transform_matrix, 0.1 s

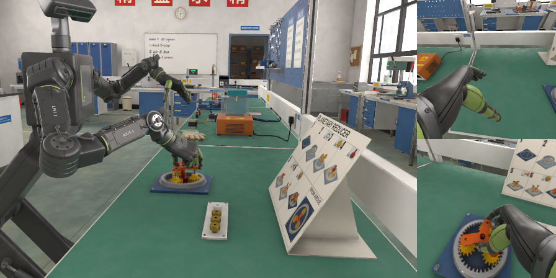R 466 -175 69, 9 48 -87, 98 -18 0, 41, tips 15 10 124, 15 86 125, 7 45 63, -10 43 56, -22 42 50. L 438 272 254, 12 -53 -84, -98 -22 -1, 96, tips 15 12 123, 21 -106 124, 4 -106 125, -13 -107 122, -28 -104 102. Base. Camera 399 -1332 399, 11 97 -20, 99 -11 2
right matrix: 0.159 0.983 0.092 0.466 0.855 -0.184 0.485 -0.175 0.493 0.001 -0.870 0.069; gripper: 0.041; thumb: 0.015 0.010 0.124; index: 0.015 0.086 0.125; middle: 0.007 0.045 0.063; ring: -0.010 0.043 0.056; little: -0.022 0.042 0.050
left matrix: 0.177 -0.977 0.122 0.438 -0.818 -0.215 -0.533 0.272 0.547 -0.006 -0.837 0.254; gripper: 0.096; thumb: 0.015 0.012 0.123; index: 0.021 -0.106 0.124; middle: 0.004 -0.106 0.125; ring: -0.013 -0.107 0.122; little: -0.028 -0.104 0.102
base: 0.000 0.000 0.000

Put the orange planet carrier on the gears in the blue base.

right matrix: 0.152 0.985 0.086 0.464 0.861 -0.175 0.477 -0.176 0.485 0.001 -0.875 0.065; gripper: 0.026; thumb: 0.016 0.027 0.123; index: 0.016 0.069 0.124; little: -0.021 0.042 0.050
